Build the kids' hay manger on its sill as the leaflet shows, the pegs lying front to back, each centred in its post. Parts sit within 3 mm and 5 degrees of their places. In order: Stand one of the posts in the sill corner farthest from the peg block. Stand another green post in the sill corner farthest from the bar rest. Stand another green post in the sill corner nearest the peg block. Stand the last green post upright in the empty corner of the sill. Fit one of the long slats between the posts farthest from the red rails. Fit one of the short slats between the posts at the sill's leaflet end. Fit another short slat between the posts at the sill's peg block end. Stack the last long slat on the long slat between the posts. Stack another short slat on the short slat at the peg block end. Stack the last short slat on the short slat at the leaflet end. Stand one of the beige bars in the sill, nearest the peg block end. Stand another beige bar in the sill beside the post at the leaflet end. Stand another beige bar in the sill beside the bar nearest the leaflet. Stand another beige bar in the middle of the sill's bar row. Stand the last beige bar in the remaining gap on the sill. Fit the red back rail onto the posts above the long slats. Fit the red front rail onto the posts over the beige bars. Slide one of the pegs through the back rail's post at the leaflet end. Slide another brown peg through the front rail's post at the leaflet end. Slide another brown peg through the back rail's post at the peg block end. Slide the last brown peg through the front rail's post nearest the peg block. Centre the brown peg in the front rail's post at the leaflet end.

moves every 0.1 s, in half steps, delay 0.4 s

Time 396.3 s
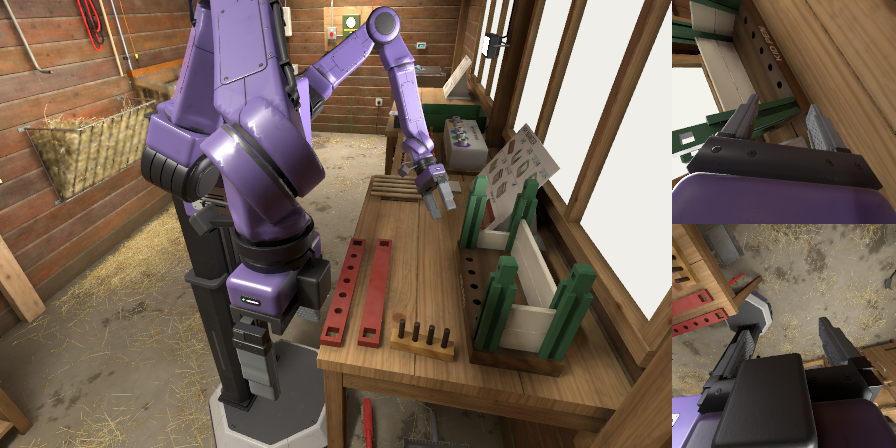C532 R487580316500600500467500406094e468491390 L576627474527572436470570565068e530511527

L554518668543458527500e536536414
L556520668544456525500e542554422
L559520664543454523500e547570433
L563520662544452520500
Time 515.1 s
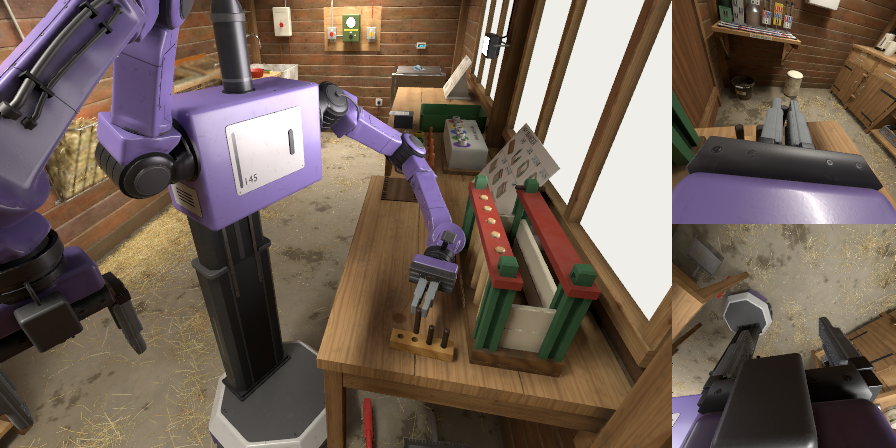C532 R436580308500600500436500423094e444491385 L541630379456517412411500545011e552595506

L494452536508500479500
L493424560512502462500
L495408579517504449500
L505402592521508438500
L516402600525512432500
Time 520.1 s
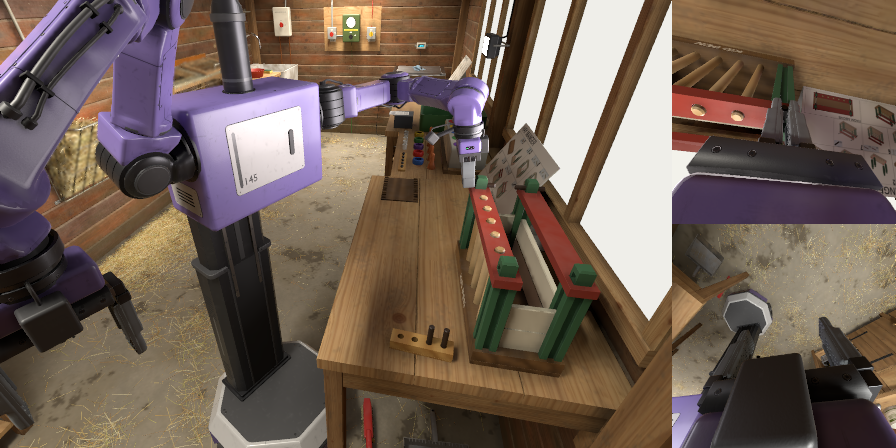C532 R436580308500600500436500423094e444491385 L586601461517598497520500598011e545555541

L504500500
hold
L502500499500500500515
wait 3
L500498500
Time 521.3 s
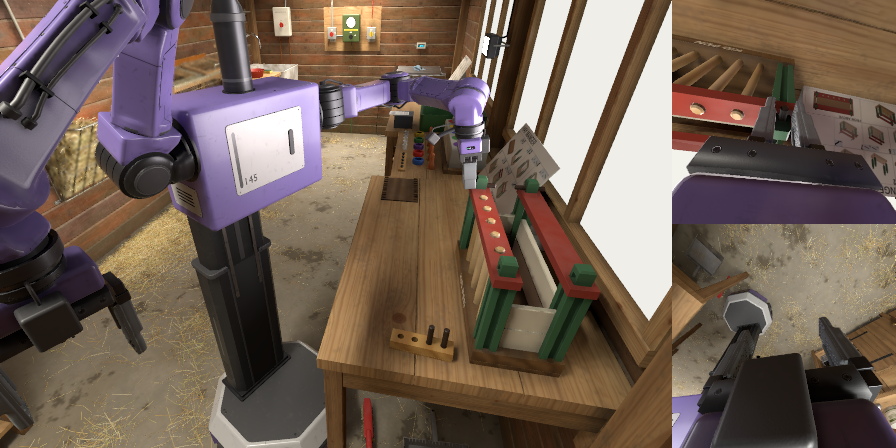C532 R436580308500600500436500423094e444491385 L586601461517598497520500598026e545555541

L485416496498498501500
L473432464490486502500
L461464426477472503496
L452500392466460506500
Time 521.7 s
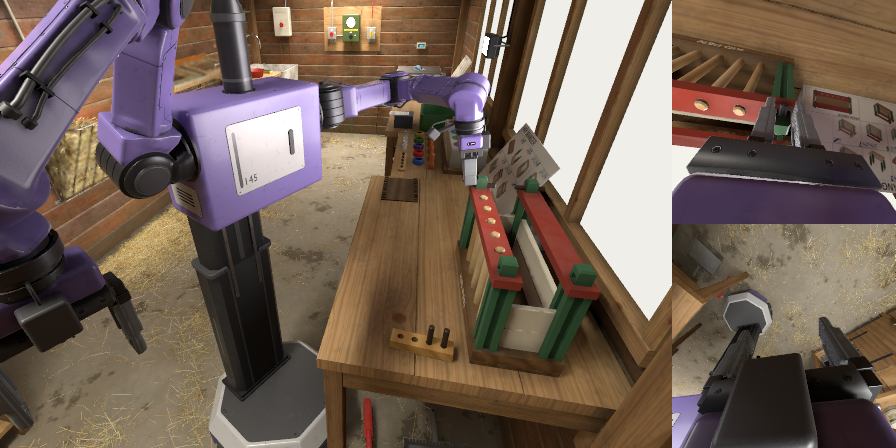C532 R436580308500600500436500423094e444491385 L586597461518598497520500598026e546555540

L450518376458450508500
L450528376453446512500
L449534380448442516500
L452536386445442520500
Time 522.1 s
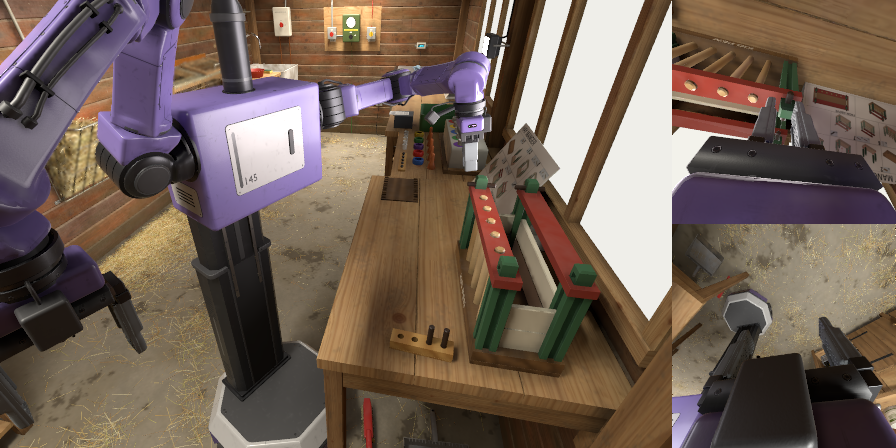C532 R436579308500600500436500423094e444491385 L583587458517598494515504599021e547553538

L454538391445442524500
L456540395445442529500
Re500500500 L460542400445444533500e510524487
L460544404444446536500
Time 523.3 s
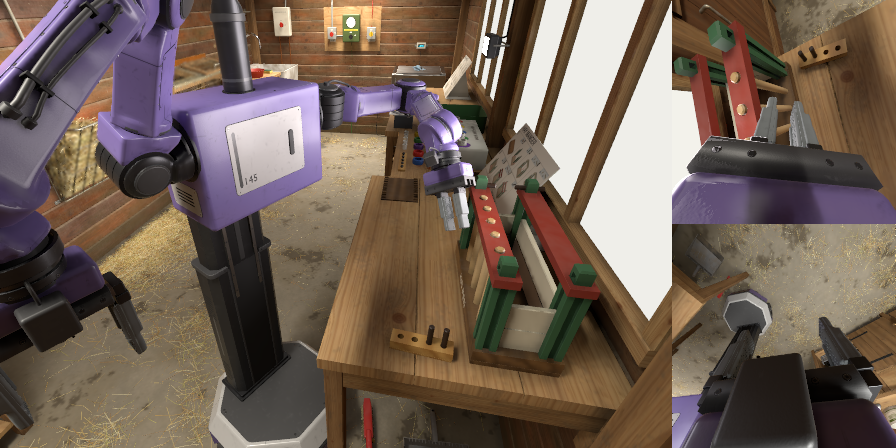C532 R436580308500600500436500423094e444491385 L563604408513574434426551543022e555560527

L456564434450474559500
L457564442454478555500
L459562452460482548500
L462558462468488536500
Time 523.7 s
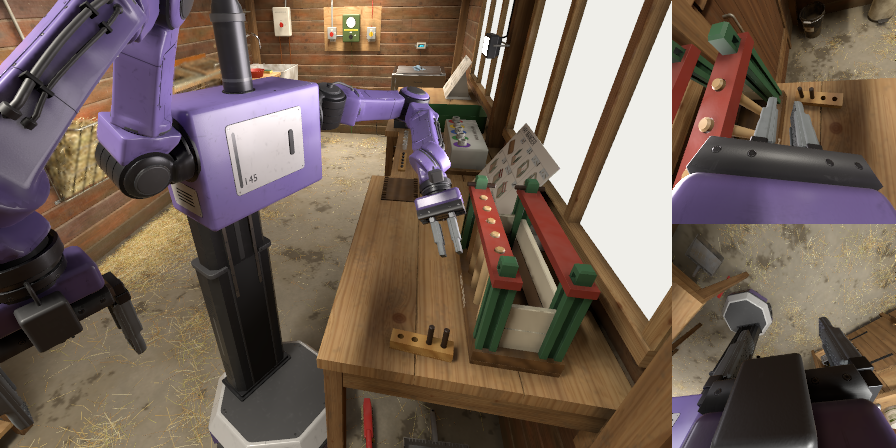C532 R436580308500600500436500423094e444491385 L558611398511559420409538516022e556566524

L468552472476494524500
L478536484484498514500
hold
hold
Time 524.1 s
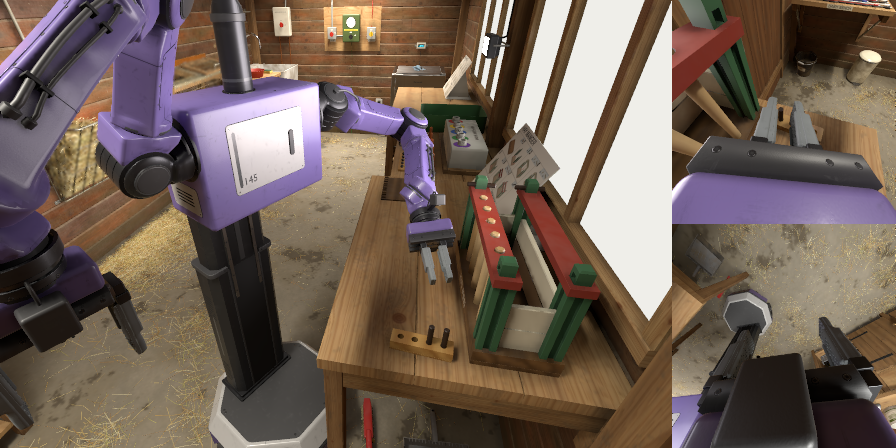C532 R436580308500600500436500423094e444491385 L551622387506539408400508496022e553586519

hold
L499502498
hold
hold
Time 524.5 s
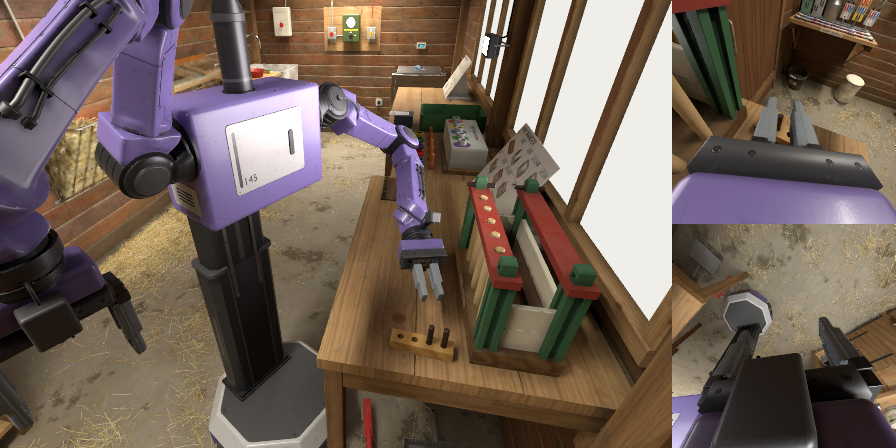C532 R436580308500600500436500423094e444491385 L548627384505531405400500494022e549593519

L498520490
L497540479499500498500
L498558470
L499564468
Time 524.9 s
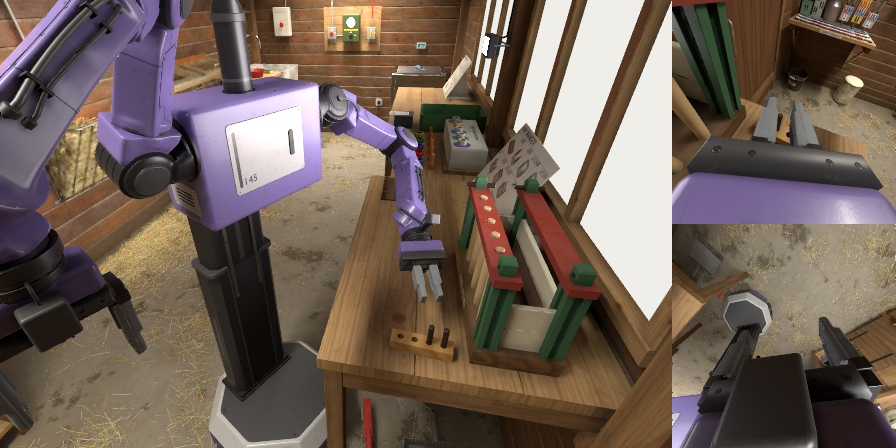C532 R436580308500600500436500423094e444491385 L548627384505531405400500494022e549593519

L502556471
L500546476
L502532484
L500520491
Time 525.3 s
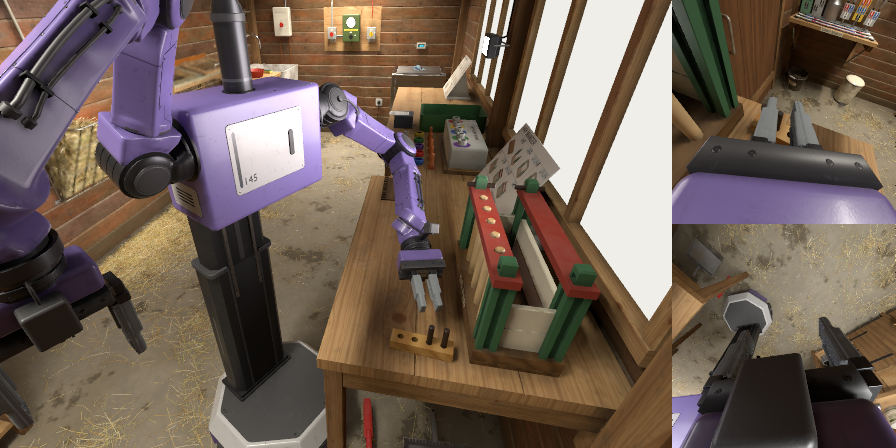C532 R436580308500600500436500423094e444491385 L548633381505531405400500495022e547597516

L500510496
L501506497500498500478
hold
hold
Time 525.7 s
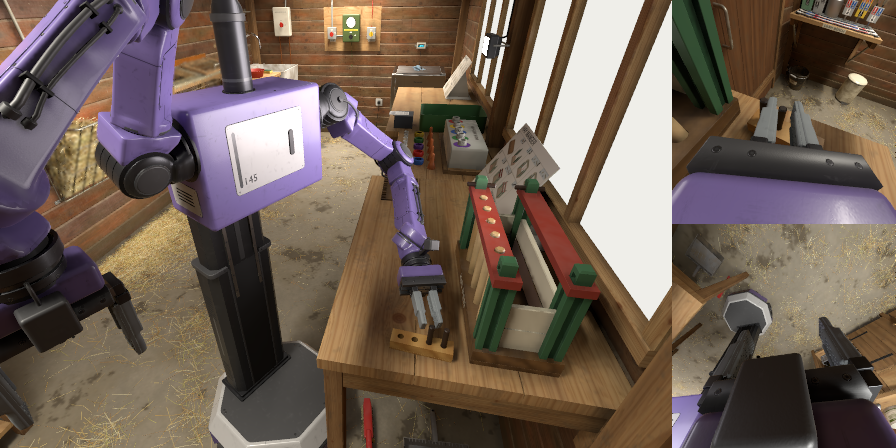C532 R436580308500600500436500423094e444491385 L548640378505531405400500495022e545602511

hold
L500500500
L500492500
L500482500
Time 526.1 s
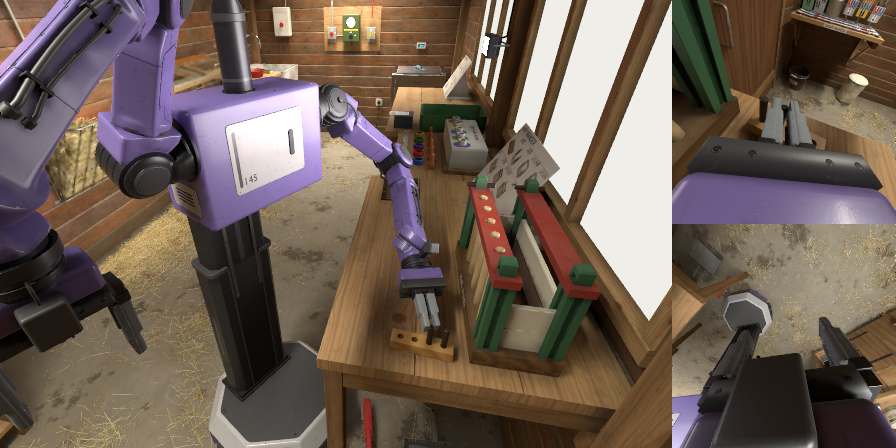C532 R436580308500600500436500423094e444491385 L548641377506530405400500494010e544604511

L500468500
L500458500
L501448502
L500444500
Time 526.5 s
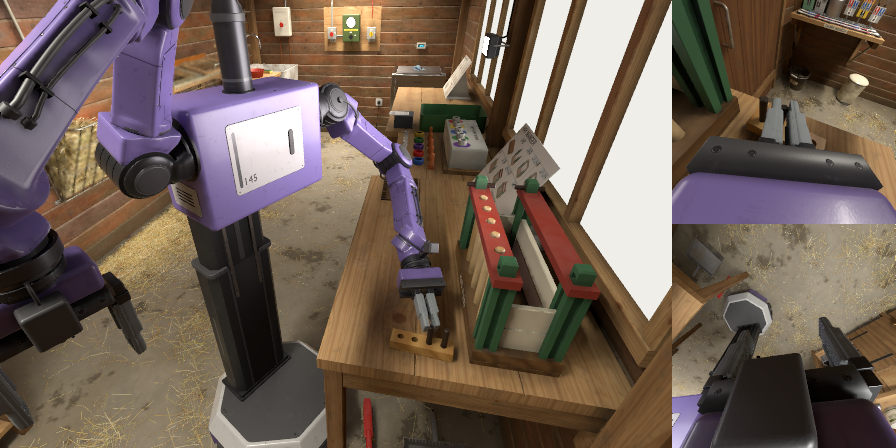C532 R436580308500600500436500423094e444491385 L548641377506530405400500494010e544604511

L500456500
hold
hold
L500496500
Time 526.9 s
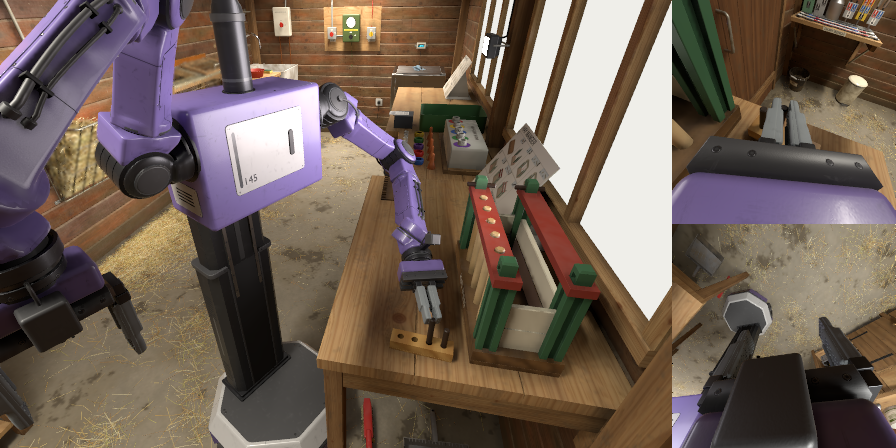C532 R436580308500600500436500423094e444491385 L548633377506530405400500494010e547600512

hold
hold
L493468494504502494500
L487436490507504486500
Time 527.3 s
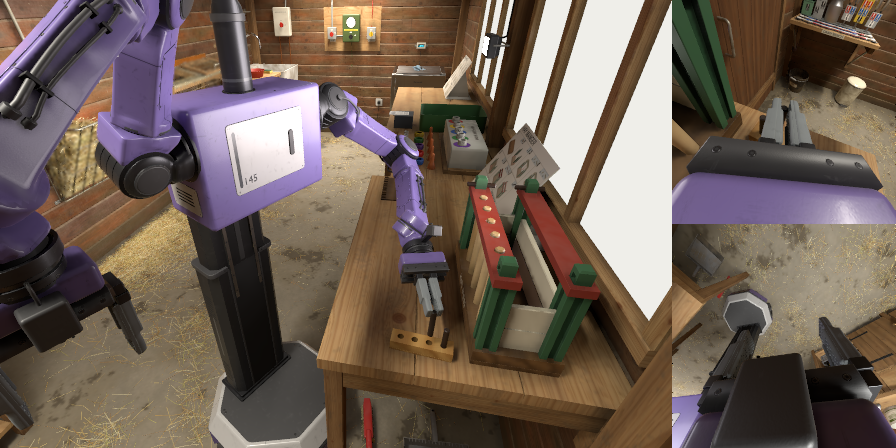C532 R436580308500600500436500423094e444491385 L548630377506531405400500494010e549598512

L485400487522504475500
L489384490537504464500e568396457
L498378496551506458500
L507386506562508453500
L519398513570514452500
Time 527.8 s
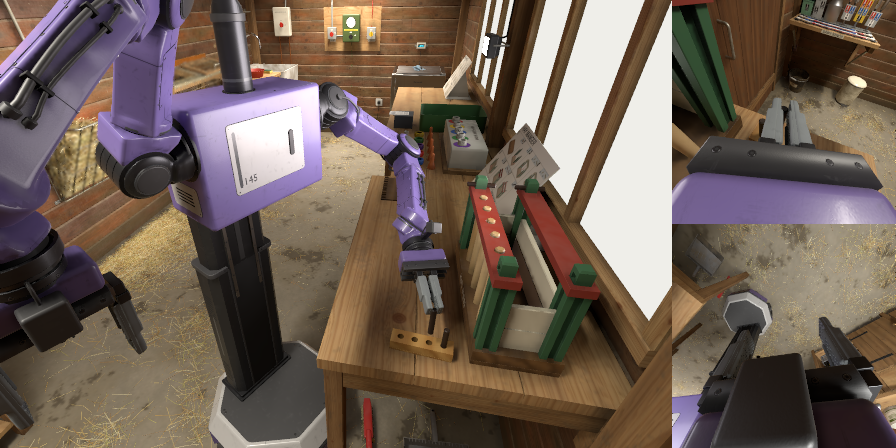C532 R436580308500600500436500423094e444491385 L547627376506531405400503494010e550596511

L529408520575518452500
L538416527578522455500e524370430
Re501498502 L543424529579524456500e512380429
L549430531579528461500
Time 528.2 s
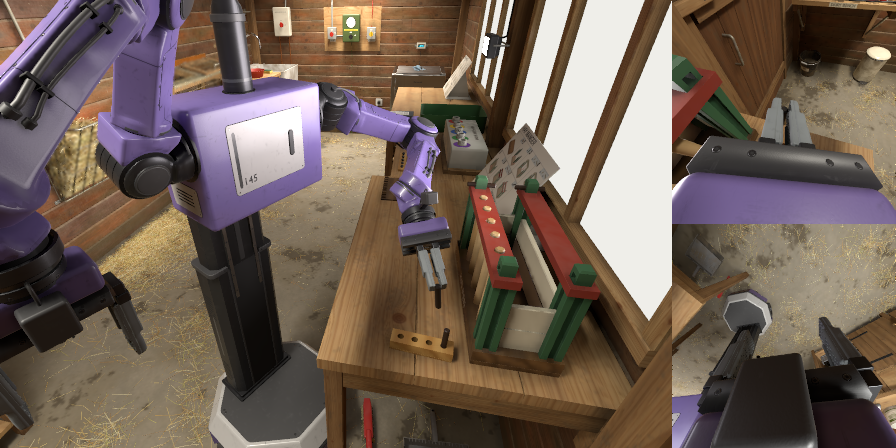C532 R436580308500600500436500423094e444492385 L547609375512549414403523499010e560579504

L553438531579532465500
L558444533578538470500
L563452534578542474500
L568460531575546478500
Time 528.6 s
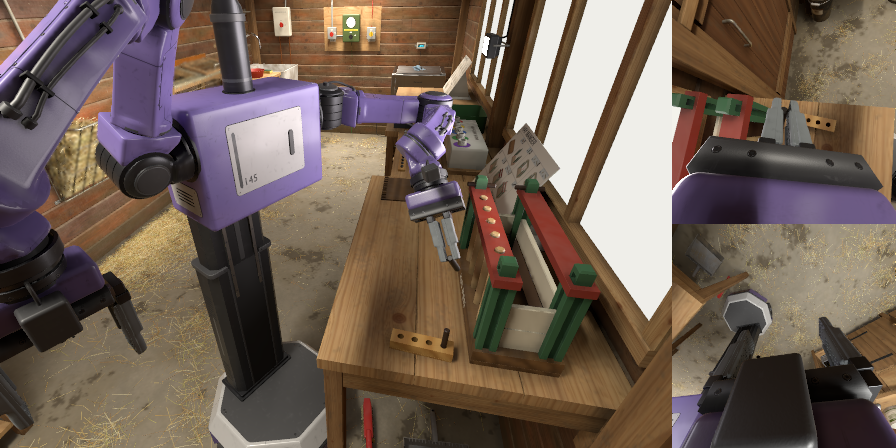C532 R436580308500600500436500423094e444491385 L552596378520574436412543522010e565559493

L571466528573552481500
L576476519561560484500
L577486512549568487500
L577500501537574490500
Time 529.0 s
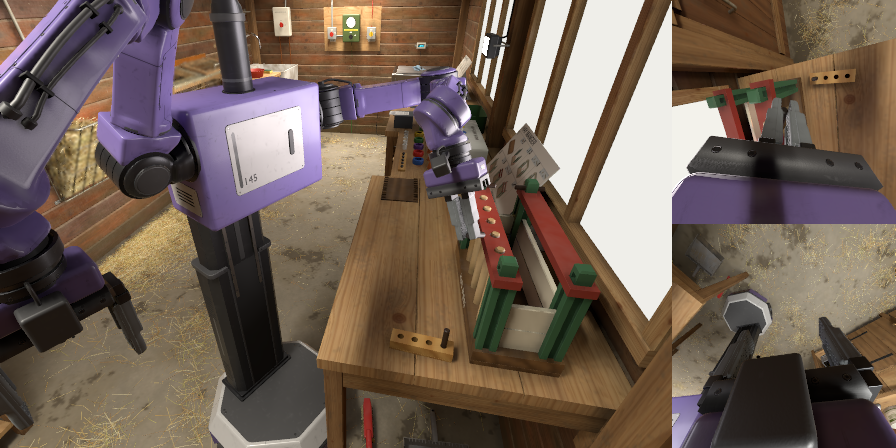C532 R436580308500600500436500423094e444491385 L560588383526591467427541555010e564543484

L575516491532576493500
L566534477526576495500
L557550462524574494500
L540564447520568496500
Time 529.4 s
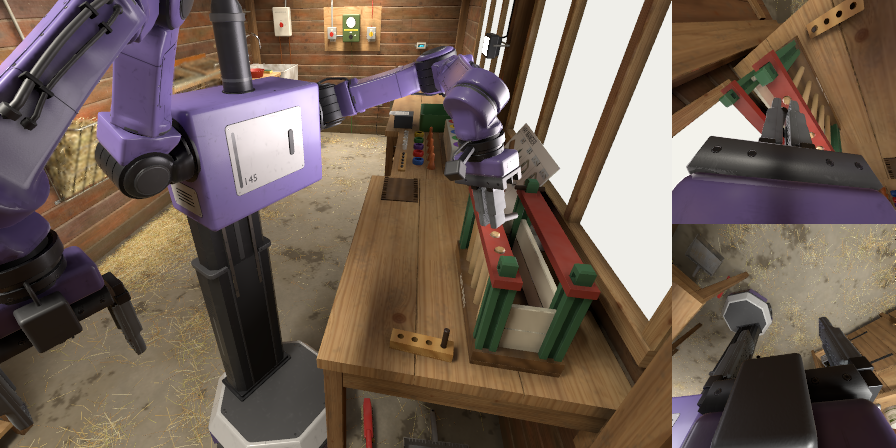C532 R436580308500600500436500423094e444491385 L573584387529595492455521587010e559532475

L525570437517558495500
L511568436514546496500
L501560443509534496500
L498542460
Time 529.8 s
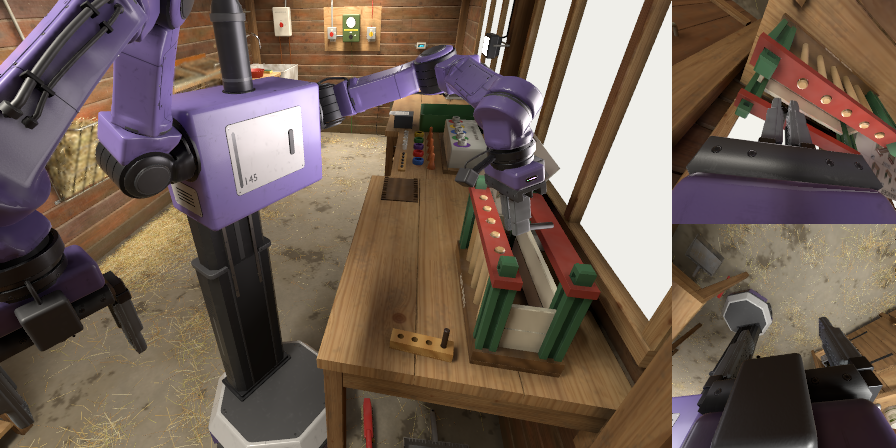C532 R436579308500600500436500423094e444491385 L583588383529596494493508599010e558534469

hold
L499510492500504500500
hold
hold
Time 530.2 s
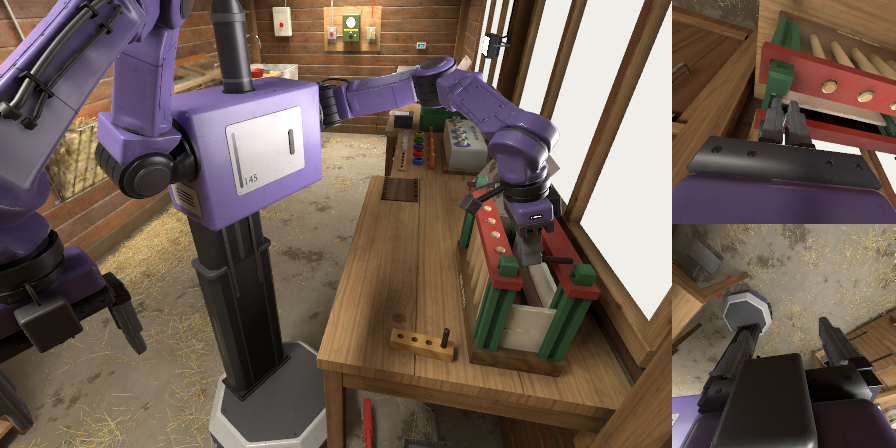C532 R436580308500600500436500423094e444491385 L585598374529595495517500599010e556539459

hold
L496500500501500502500
L492500501
L494500501500500504500
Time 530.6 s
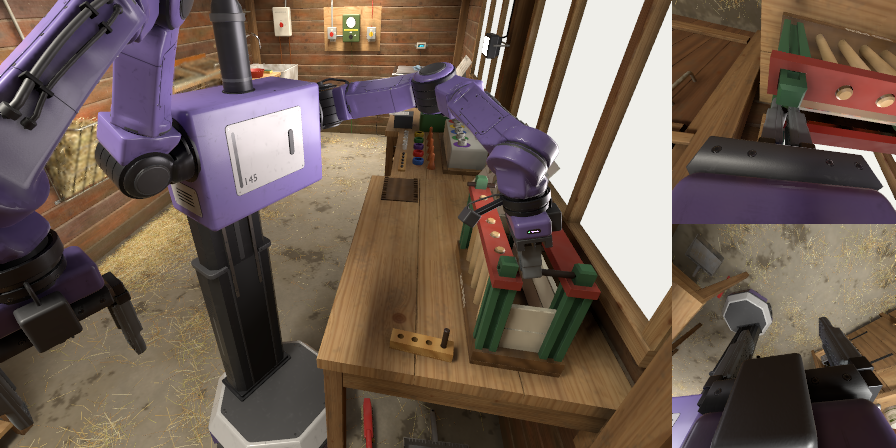C532 R436580308500600500436500423094e444491385 L585600372530595494520500598010e556540458

L500500500
L506500499
L510502498500500500500
L512500497
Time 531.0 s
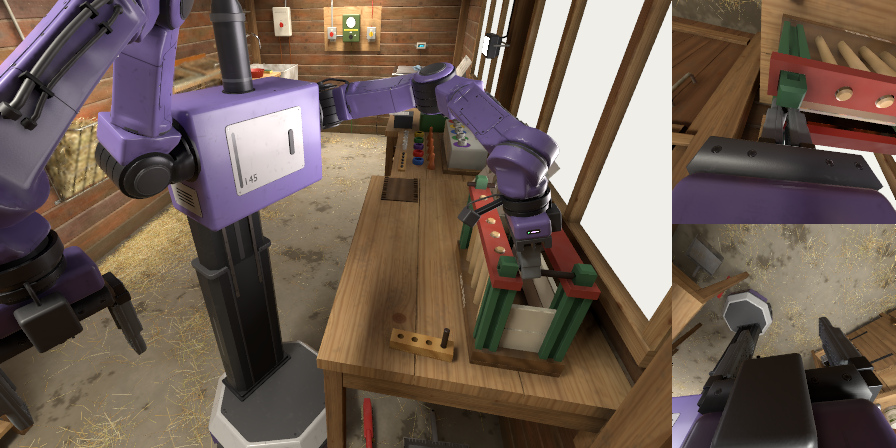C532 R436580308500600500436500423094e444491385 L584601372529596494520500598010e555540458

L516500497
L523500497
L531500495
L536500493
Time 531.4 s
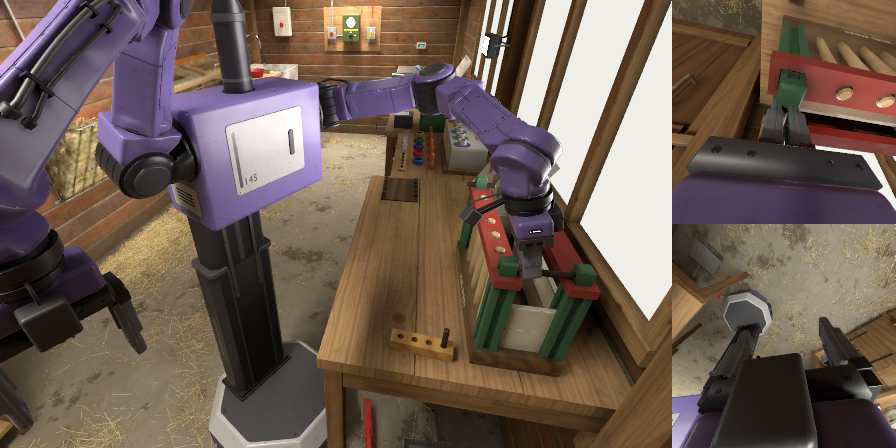C532 R436580308500600500436500423094e444491385 L585601372528596494520500598010e555540457

L538500492
L538500492
L536500493
L529500496
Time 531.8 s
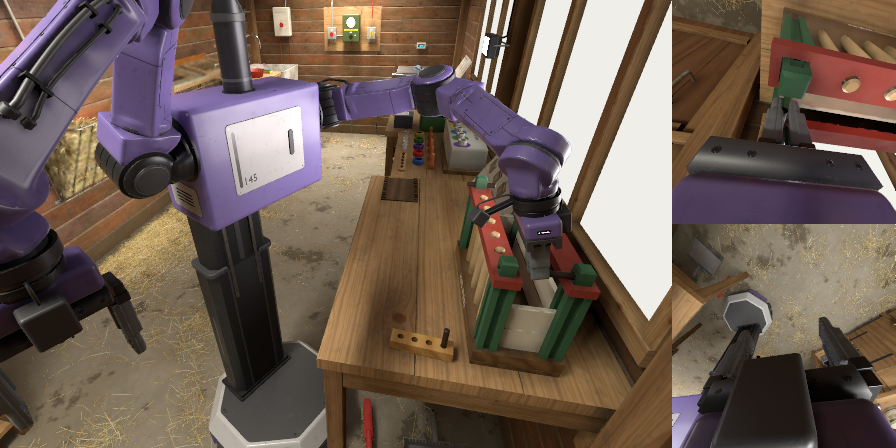C532 R436580308500600500436500423094e444491385 L589601371528596494520500598010e555541457

L520500496
L513498499
hold
hold
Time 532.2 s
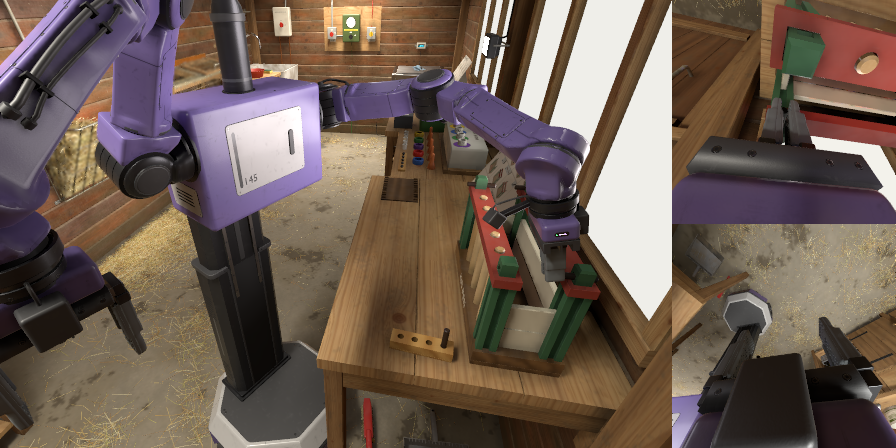C532 R436580308500600500436500423094e444491385 L595601370528596494520500598010e553543453

hold
hold
hold
hold
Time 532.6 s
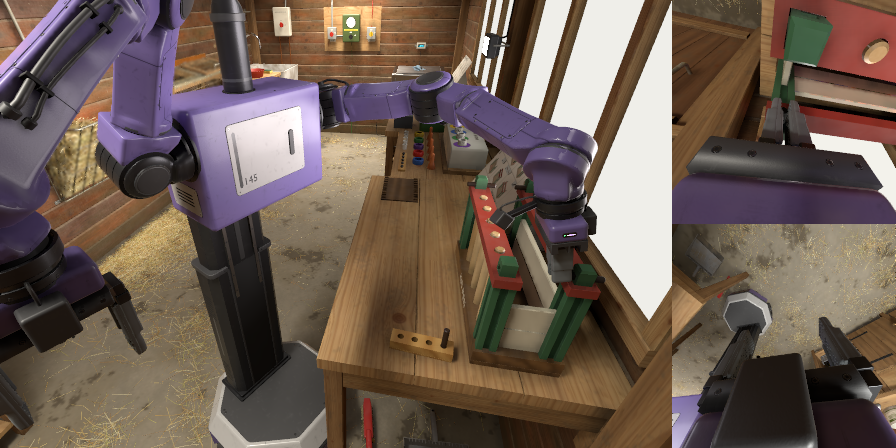C532 R436580308500600500436500423094e444491385 L596601370528596494520500598010e553543452

hold
hold
L500498500
L502498499
hold
L500498500500500500516
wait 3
L501498502
L501492502
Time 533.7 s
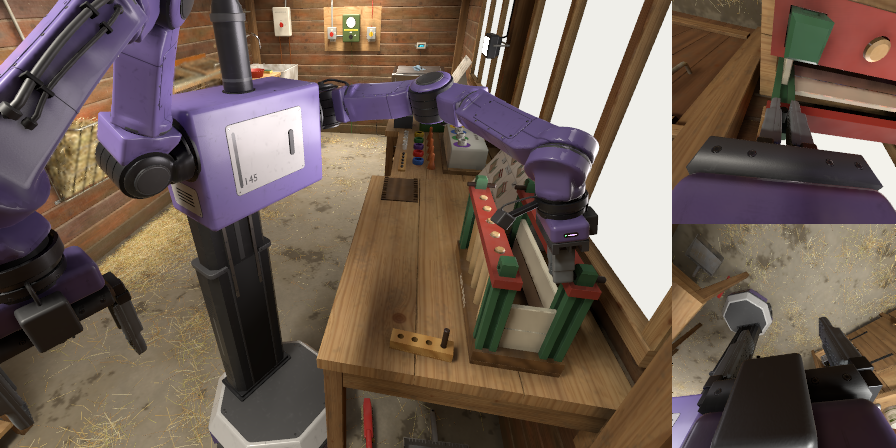C532 R436580308500600500436500423094e444491385 L597601370528596494520500598026e553543452

L498484501
L496474502
L494460501
L488436503
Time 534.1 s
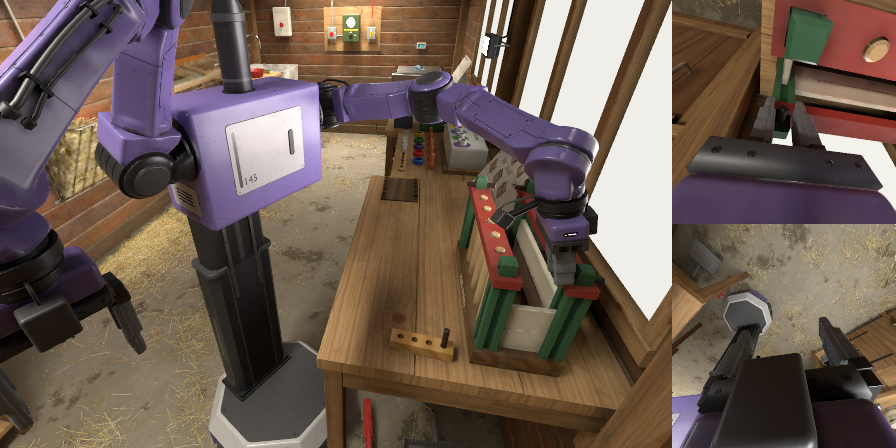C532 R436580308500600500436500423094e444491385 L597600370528596494520500598026e553543452

L478416505498496501500
L454422514486484502500e517460549
L430442524472468506497
L413468532457454510500
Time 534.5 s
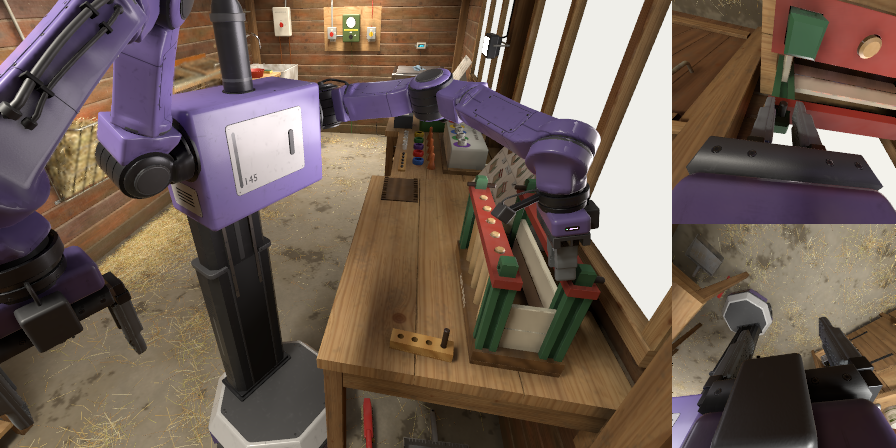C532 R436580308500600500436500423094e444491385 L596597370528596494520500598026e553542452

L410484533448446516500
L411498531442442523500
L417508525441440526500
L422516521441440530500
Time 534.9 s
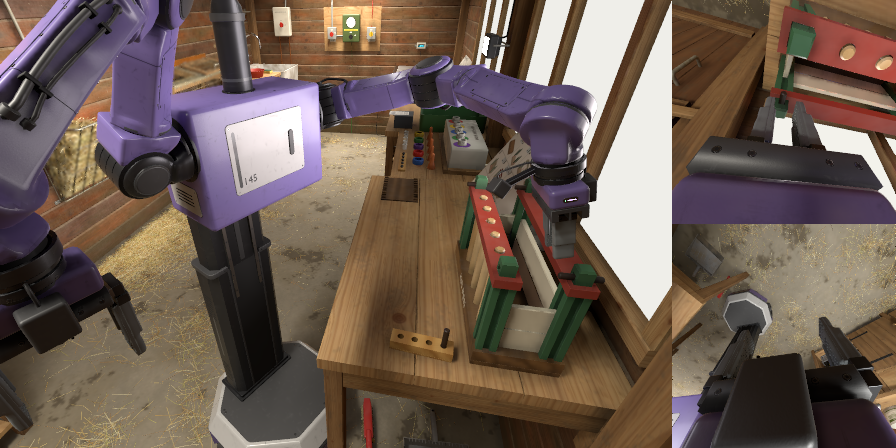C532 R436580308500600500436500423094e444491384 L589586372528596489511508599023e556535462

L427522517441442535500
L431528517443444538500
L437534517444446542500
L443540514446446546500e508580577
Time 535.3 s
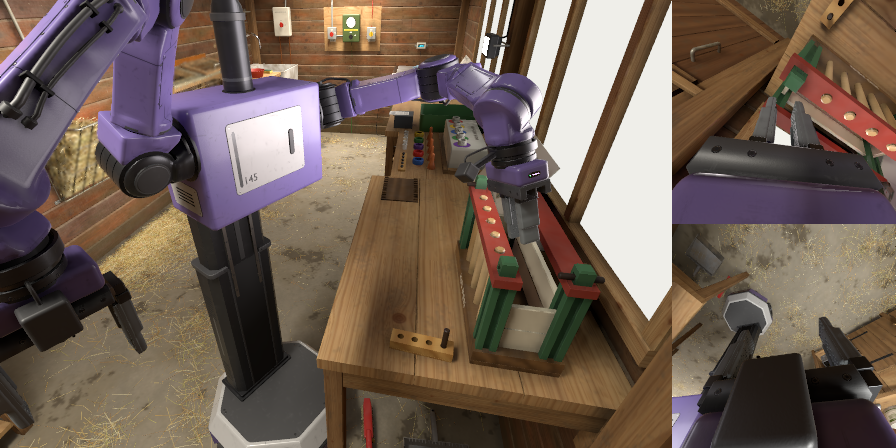C532 R436580308500600500436500423094e444491384 L576585376524592469480536591023e563540479

L447546513446448550500
L450552511447452554500
L455558511449454557500
L460566509450456559500
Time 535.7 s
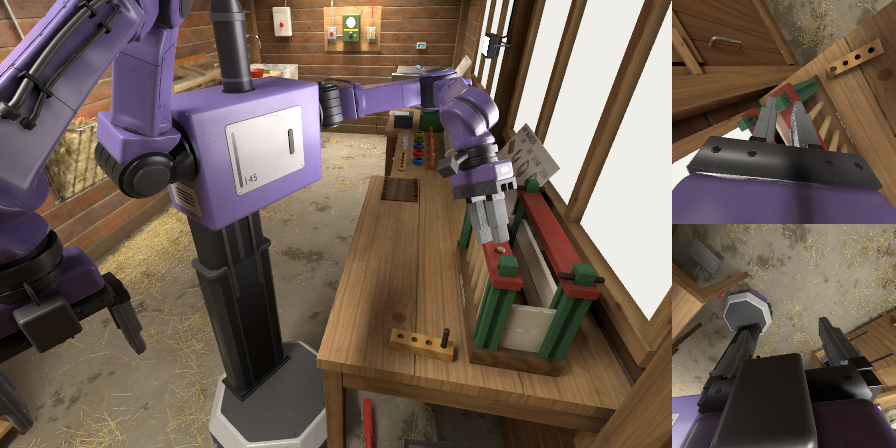C532 R436580308500600500436500423094e444491384 L566589379519584449447553567023e565550491

L465574509453458562500
L471584508454462564500
L479594507458466564500
L487598506465470559500
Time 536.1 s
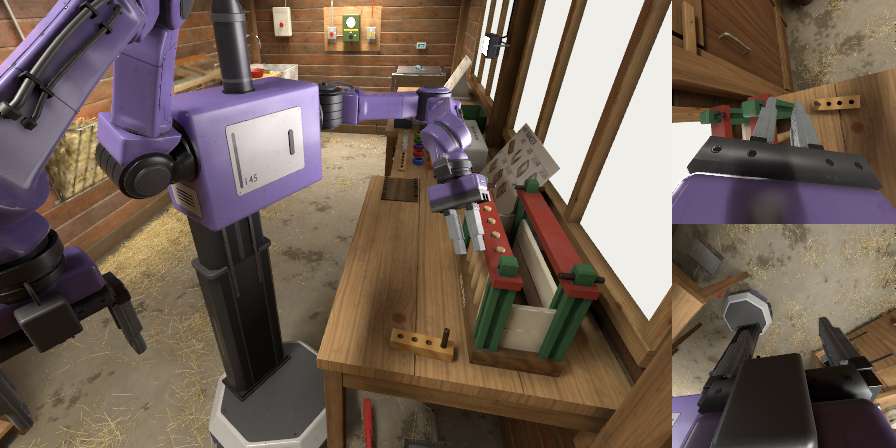C532 R436580308500600500436500423094e444492385 L559596380514573433423550539023e565560500

L495598504472474551500e470574526
L501588502483480540500e474564516
L504576500489484529500e479552507
L505552502495490518500e487532501
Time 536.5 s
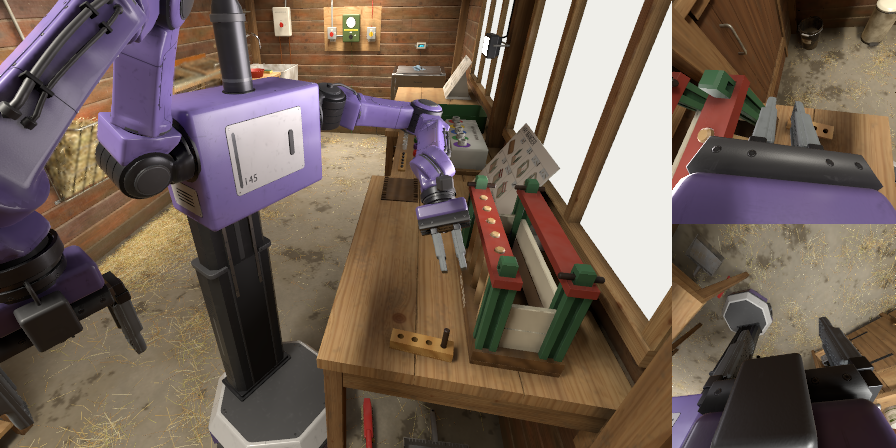C532 R436580308500600500436500423094e444492385 L555608381508559419404527510023e562571509

L504530500
hold
L500504500
hold
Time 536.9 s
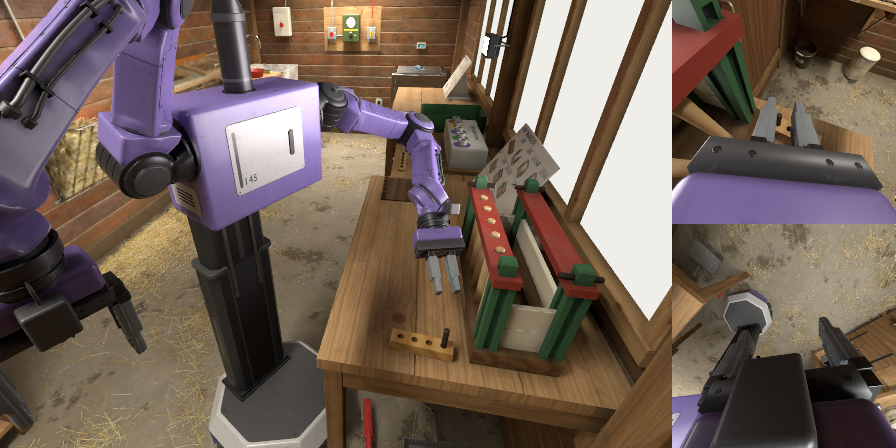C532 R436580308500600500436500423094e444491385 L554622382505550414400504497023e558581512

hold
L500524491
L501546482502500499500
L501566473
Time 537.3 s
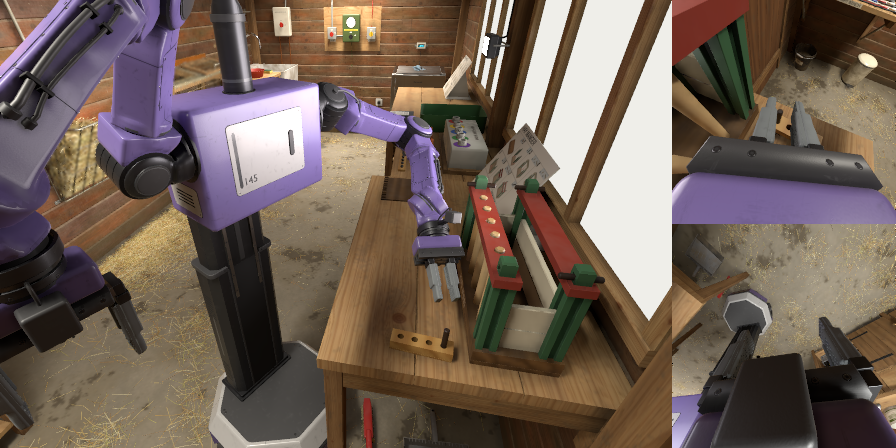C532 R436580308500600500436500423094e444492385 L555626382505550413400500494023e557583512

L502570471
L501564473
L499552478
L500536485
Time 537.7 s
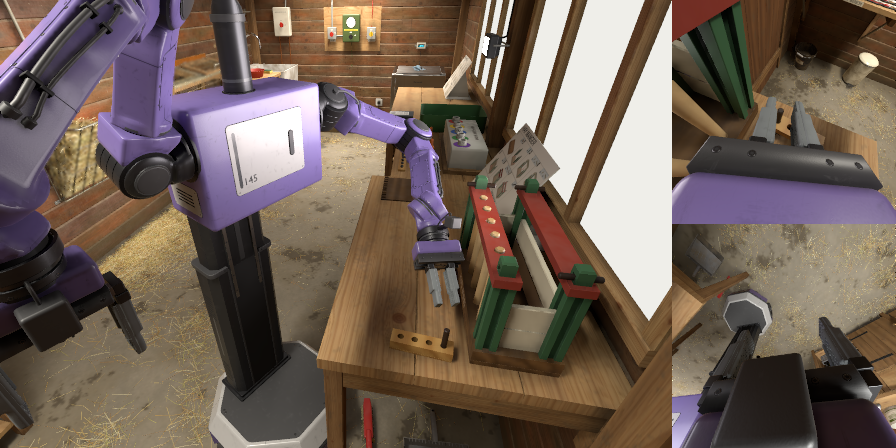C532 R436580308500600500436500423094e444492385 L555631380505550414400500494023e556586509

L500522491
hold
L501506497500500500476
hold
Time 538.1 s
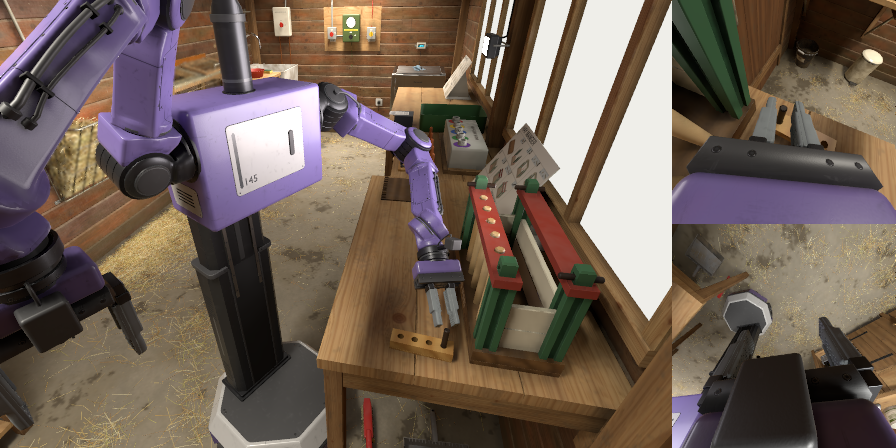C532 R436580308500600500436500423094e444492385 L555640376505550414400500494023e555591505

hold
hold
L500500500
L500492500
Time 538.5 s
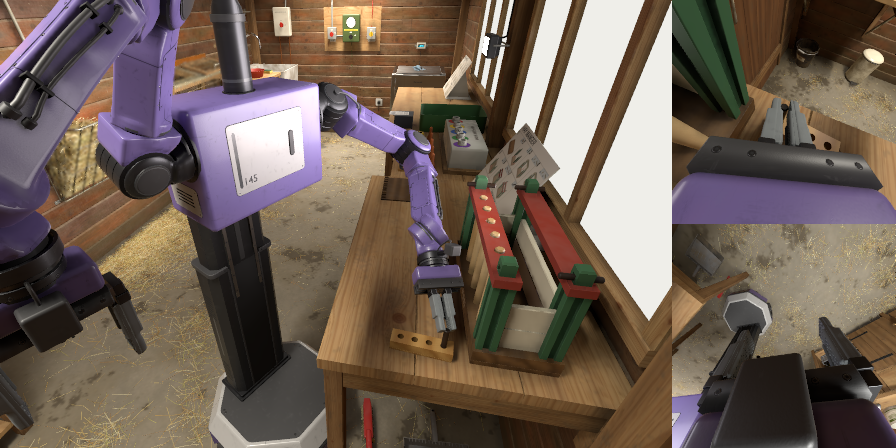C532 R436580308500600500436500423094e444492385 L555641375505550414400500494010e555592504

L500482500
L500468500
L500458500
L498448501
L500444500e508480508
L500456500
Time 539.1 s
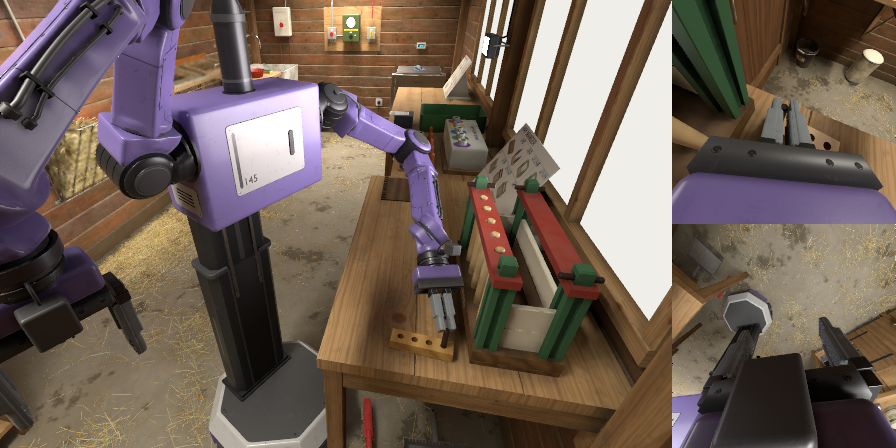C532 R436580308500600500436500423094e444492385 L555640375505550414400500494010e556591504

hold
hold
hold
hold
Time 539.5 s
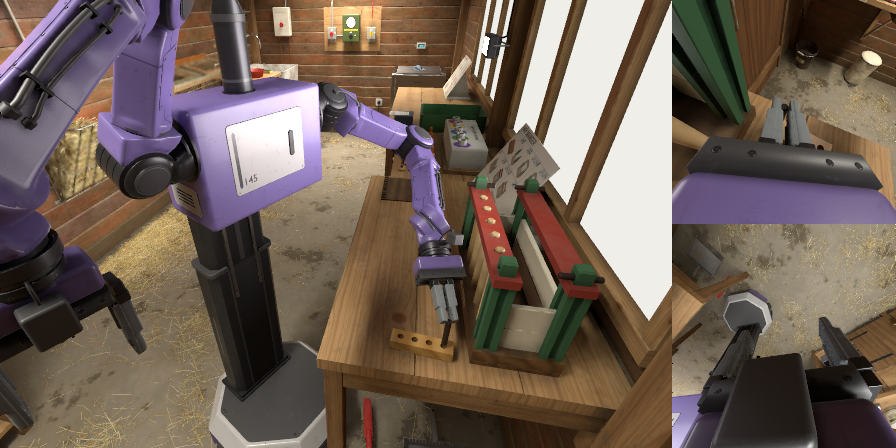C532 R436580308500600500436500423094e444492385 L555633375505550414400500494010e557588505

hold
hold
hold
hold
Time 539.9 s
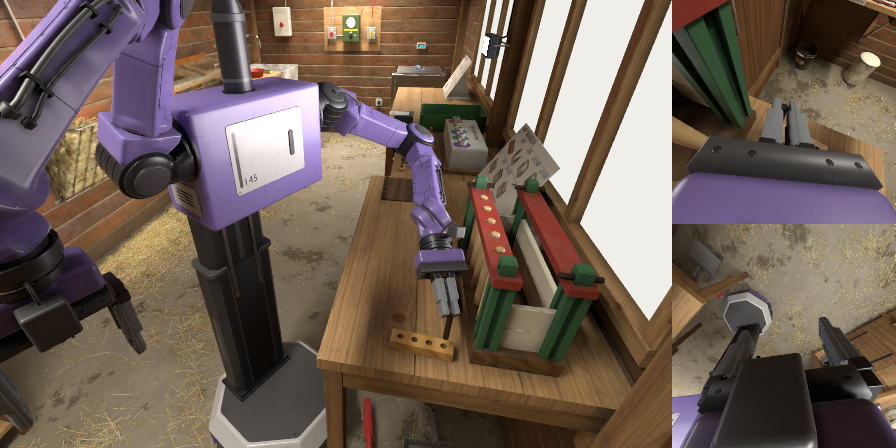C532 R436580308500600500436500423094e444492385 L555630375505550414400500494010e557587505

hold
L498486490507504486500
L497470479514508472500
L494452472523516453500
L493440470531522441500
L492436477538526433500
L492434486544530431500
L493438494546534430500
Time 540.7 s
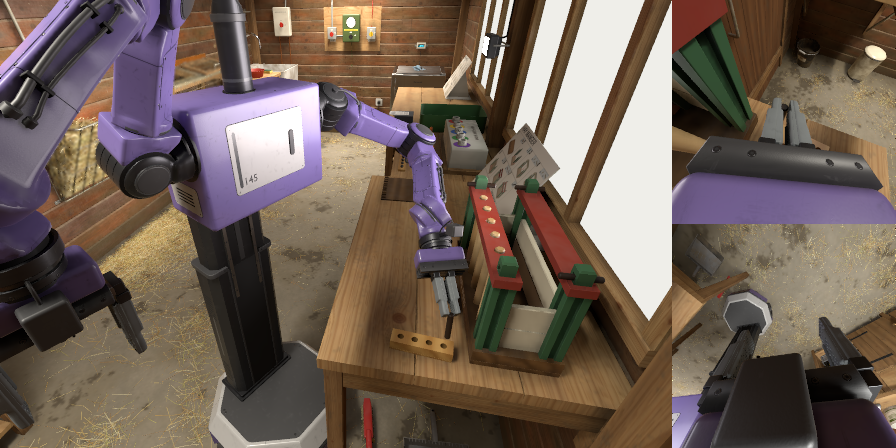C532 R436580308500600500436500423094e444492385 L555627373508554416401511498010e559585502

L494440501548536431500e518410437
L493444505552540434500e511410436
L493446510555542436500
L492450512557544440500
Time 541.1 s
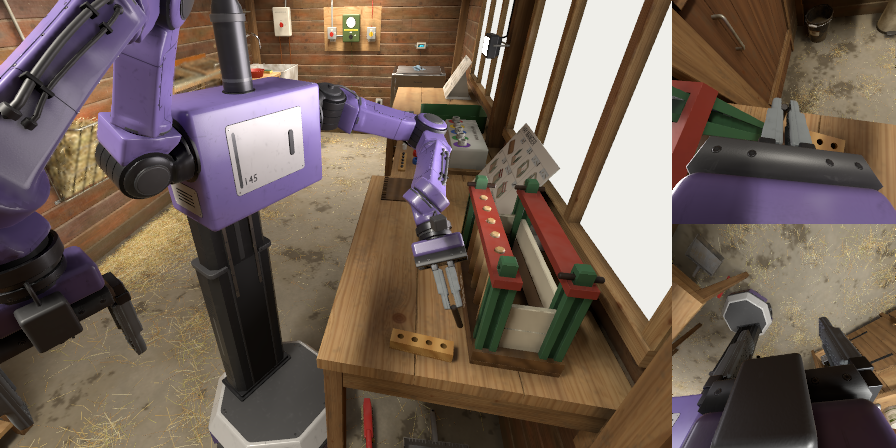C532 R436580308500600500436500423094e444492385 L554618370516564425410540515010e562576494

L494452516558544444500
L495456519560546447500
L498458521562548451500
L501462522565550454500
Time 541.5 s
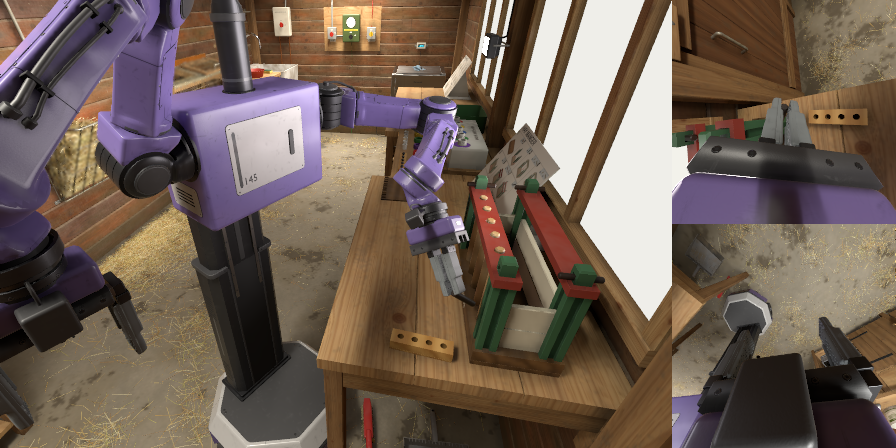C532 R436580308500600500436500423094e444491385 L553609371528576441438561549010e565559482

L501466522567550458500
L503472523566552462500
L507478521566552467500e465436450
L511486519562548473500
